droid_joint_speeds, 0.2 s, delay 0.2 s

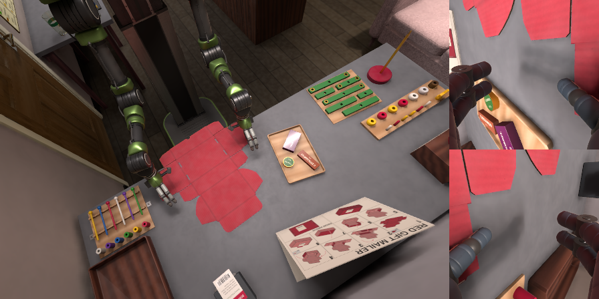R joints 12 13 85 3 -86 -21, 673 -307 829, 79 10 -60, 59 12 80, 70, tips 0 -44 145, 12 43 146, -12 43 146. L joints -6 10 92 1 -94 -4, 640 150 827, 73 -13 -67, -66 12 -74, 71, tips 0 45 145, 12 -43 147, -12 -43 147. Torso joints 620. Base. Camera 1036 -100 1813, -41 11 -91, 49 86 -11

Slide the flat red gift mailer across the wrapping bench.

[0.01, -0.15, 0.19, 0.00, -0.04, -0.01, 0.37, 0.000, 0.000, 0.000, 0.000, 0.000, 0.000, 0.000, 0.000, 0.000, 0.01, 0.01, -0.01, 0.00, 0.00, -0.01, 0.43, 0.000, 0.000, 0.000, 0.000, 0.000, 0.000, 0.000, 0.000, 0.000, 0.000, 0.000, 0.000, 0.00]
